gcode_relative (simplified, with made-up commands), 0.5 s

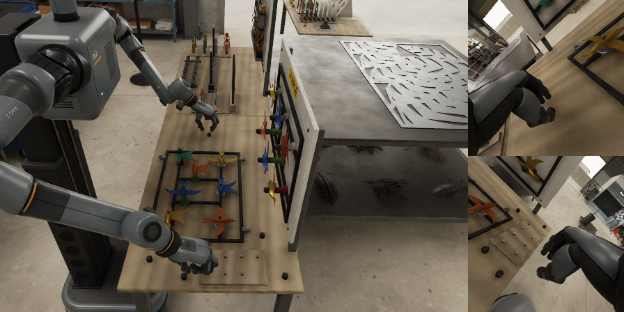R 421 -441 131, 2 0 -100, 99 17 2, 26, tips 16 25 124, 25 68 125, 6 68 124, -13 40 66. L 406 335 52, 5 1 -100, -100 -1 -5, 26, tips 16 -26 124, 25 -68 125, 6 -68 125, -13 -40 67. Base. Camera 485 -966 913, 3 79 -62, 100 -1 4

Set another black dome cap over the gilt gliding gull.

T1 G91 G1 X0.0 Y0.0 Z0.0 A0.0 B0.0 C0.0 S26.6
T2 G91 G1 X5.7 Y11.5 Z-6.8 A-0.2 B-0.2 C-0.4 S26.1
